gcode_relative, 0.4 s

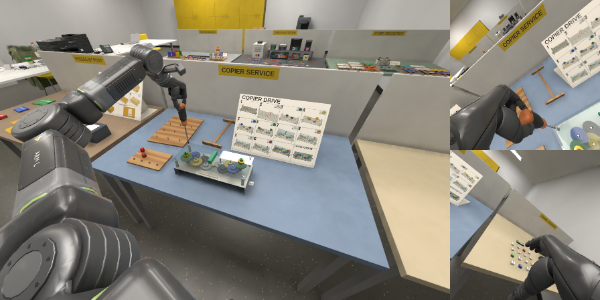R 405 -411 223, 42 2 -91, 91 5 42, 96, tips 15 -12 123, 21 106 124, 4 106 125, -13 107 122, -28 104 102. L 488 597 292, 0 0 -100, -95 -30 0, 12, tips 14 -25 124, 16 -60 125, 7 -45 62, -11 -43 56, -22 -42 51. Base. Head 37 38. Camera 79 53 593, 60 47 -64, 60 -80 -2

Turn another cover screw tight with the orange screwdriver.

T1 G91 G1 X-0.1 Y-0.3 Z-0.1
T2 G91 G1 X-1.7 Y1.8 Z0.2 A0.0 B0.3 C24.6 S0.0
